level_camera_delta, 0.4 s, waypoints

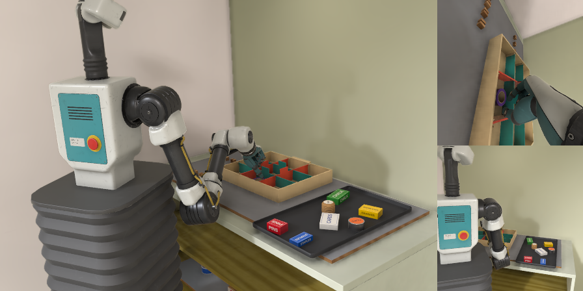R 117 621 1661, 48 88 7, -12 -1 99, 7, tips 15 31 124, 15 63 125, 7 43 69, -10 41 61, -22 40 55. Base. Camera 689, -2 29 96, 100 6 0

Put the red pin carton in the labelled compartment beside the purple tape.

R500457500500500500502t500499500i500501500m500500505r500500503l501499505 B500500500
